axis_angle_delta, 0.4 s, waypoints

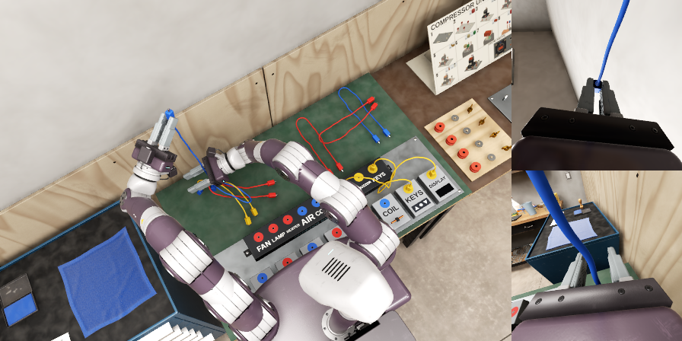R 547 161 242, 17 95 -27, 98 -18 0, 41. L 539 117 625, 45 -78 43, 87 49 -2, 15. Base. Camera -95 110 1554, 39 -11 -91, -50 -86 -12

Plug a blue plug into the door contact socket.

right position: 0.1 0.8 -1.8; rotation: -0.13 0.13 -0.98 0.5; gripper: 1.4
left position: -0.1 -0.1 0.1; rotation: 0.53 -0.77 -0.35 0.1; gripper: 0.0
base: 0.0 0.0 0.0
